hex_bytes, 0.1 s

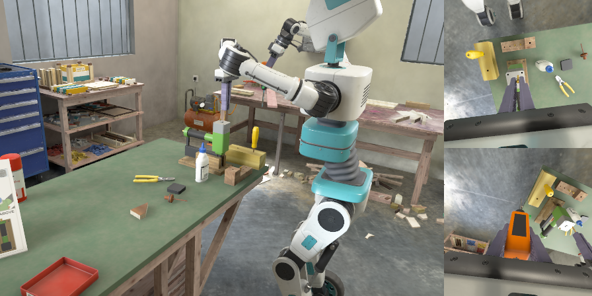R 213 263 1733, -40 91 14, -32 0 -95, 42. L 34 371 1517, 0 100 0, -52 1 -85, 8. Base. Camera 1429, 2 35 94, 100 -5 0

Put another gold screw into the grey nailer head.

800800800800800800C03789822821800800800F1F800800800
